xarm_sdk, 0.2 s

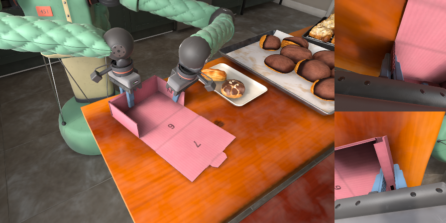R 649 282 777, 1 0 -100, -81 -58 -1, 18. L 652 450 772, -25 -17 -95, 58 -81 -1, 2. Base. Camera 1241 319 1270, -72 12 -68, 17 98 -1
right.set_servo_cartesian([648.9, 282.1, 776.7, -179.2, -0.3, -54.2])
right.set_gripper_position(142)
left.set_servo_cartesian([652.3, 450.4, 771.6, -179.4, 17.8, 35.9])
left.set_gripper_position(18)
base.move(0.0, 0.0, 0.0)

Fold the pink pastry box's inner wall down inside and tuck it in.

right.set_servo_cartesian([648.7, 282.5, 777.0, -180.1, -0.2, -53.7])
right.set_gripper_position(79)
left.set_servo_cartesian([651.6, 449.1, 762.7, -179.3, 17.9, 36.0])
left.set_gripper_position(2)
